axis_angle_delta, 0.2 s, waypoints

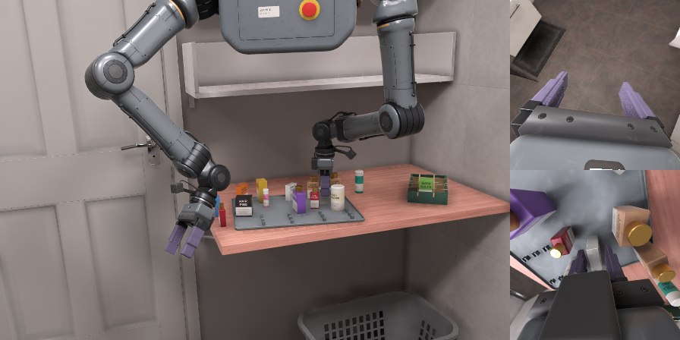R 307 -83 51, 0 0 -100, 100 -2 0, 35. L -204 271 53, -59 33 -74, 70 67 -26, 94. Base. Camera -1236 -111 536, 95 17 -25, 16 -99 -4

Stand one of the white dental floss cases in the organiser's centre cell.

right position: 0.0 0.0 0.0; rotation: -0.15 -0.24 -0.96 0.7; gripper: 1.6
left position: -0.1 0.1 0.0; rotation: 0.27 -0.89 0.36 0.6
base: 0.0 0.0 0.0
